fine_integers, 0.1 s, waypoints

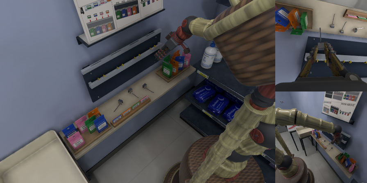R 625 116 248, 44 31 -84, -59 81 0, 25. Base. Camera -162 465 935, 62 -16 -77, -29 -96 -3
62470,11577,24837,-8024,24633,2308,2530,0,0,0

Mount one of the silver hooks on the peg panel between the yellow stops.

62757,12535,31337,-5763,24831,1943,1564,-15,0,0
